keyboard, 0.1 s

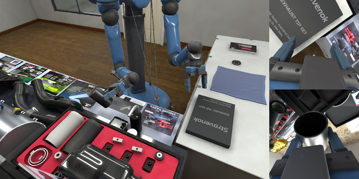R -202 583 611, -71 0 -70, 59 -54 -60, 65. L 312 607 685, 7 87 -49, -95 -9 -29, 94. Camera 757, -4 66 75, 100 6 0

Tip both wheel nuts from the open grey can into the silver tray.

esc
